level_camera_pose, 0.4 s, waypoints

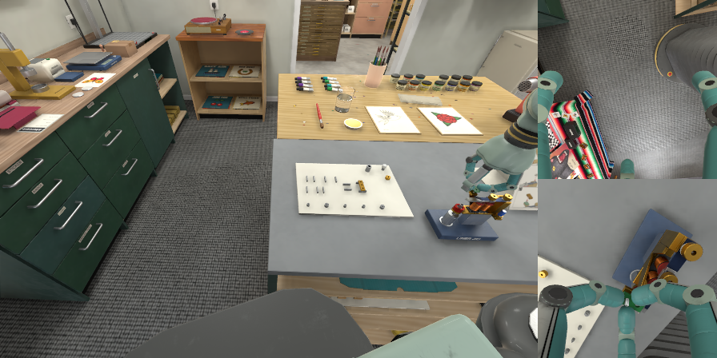R 518 427 396, 0 100 5, -6 5 -100, 11, tips 0 -13 132, 12 6 133, -13 7 133. L -519 167 78, 0 100 0, 95 0 31, 142, tips 0 82 147, 71 -41 147, -71 -41 147. Base. Head -18 45. Camera 565, 0 71 70, 100 0 0
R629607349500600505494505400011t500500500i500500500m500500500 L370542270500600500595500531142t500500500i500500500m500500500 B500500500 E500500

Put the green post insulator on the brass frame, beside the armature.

R630608349500600505494505400000t500503498i497499499m503499499 L370542269500600500595500531142 E501500
